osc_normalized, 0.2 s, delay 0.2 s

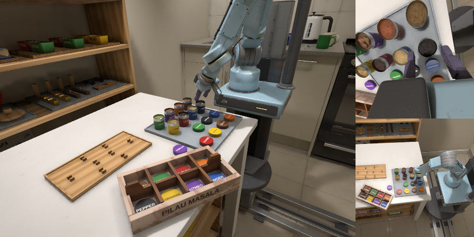R 385 -88 88, -7 -43 -90, -98 18 -1, 49. Base. Camera 1078 299 400, -72 -52 -46, -56 82 -3

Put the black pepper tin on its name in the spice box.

[-0.002, -0.001, -0.003, 0.000, 0.000, 0.000, -0.37, 0.000, 0.000, 0.000]
